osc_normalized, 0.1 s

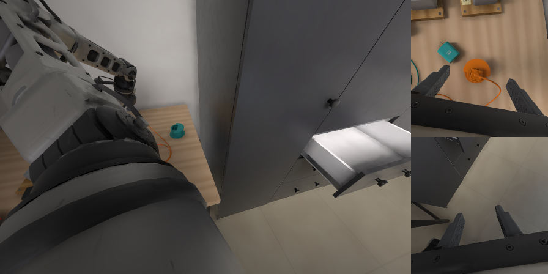R 414 -216 271, 48 23 -85, 43 -90 0, 58. L 72 726 267, -32 25 -91, 62 79 0, 104. Base. Head 57 42. Camera 86 70 622, 41 62 -67, 84 -55 0

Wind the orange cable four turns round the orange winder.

[0.000, 0.000, 0.000, 0.000, 0.000, 0.000, -0.05, -0.038, 0.032, 0.006, -0.088, -0.114, -0.003, -0.89, 0.000, 0.000, 0.000, 0.000, 0.000]
